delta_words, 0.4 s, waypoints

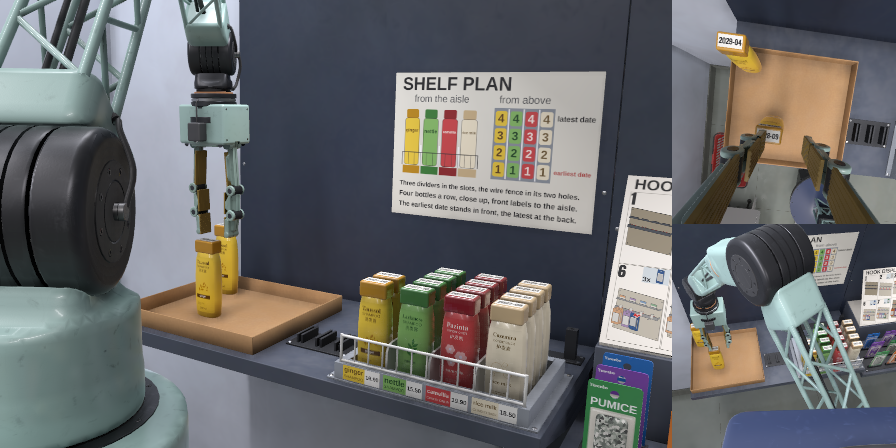R -240 250 1342, 1 100 -1, 85 -2 -53, 62. Base. Camera 453, 0 18 98, 100 -2 0

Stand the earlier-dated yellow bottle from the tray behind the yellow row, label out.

R left 23 down 1 away 17 tipaway 1 tipleft 1 B500500500
